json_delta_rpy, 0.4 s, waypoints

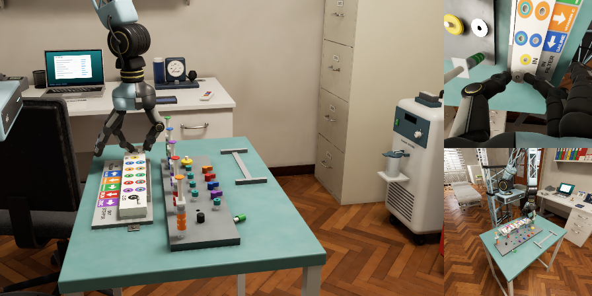R 489 -47 61, 1 1 -100, -100 3 -1, 22, tips 0 -25 175, 30 106 170, 0 20 178, -30 105 172. Camera 395 -1228 466, 25 91 -34, 96 -27 -1

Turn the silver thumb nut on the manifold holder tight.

{"arm": {"position": {"x": -0.3, "y": 0.0, "z": 0.0}, "rotation": {"roll": -0.2, "pitch": 0.1, "yaw": 11.1}, "grip": 0.16, "thumb": {"thumb_x": 0.0, "thumb_y": -2.0, "thumb_z": 0.2}, "index": {"index_x": 0.0, "index_y": 5.0, "index_z": -3.0}, "middle": {"middle_x": 0.0, "middle_y": 1.9, "middle_z": 0.4}, "ring": {"ring_x": 0.0, "ring_y": 3.0, "ring_z": -2.0}}}
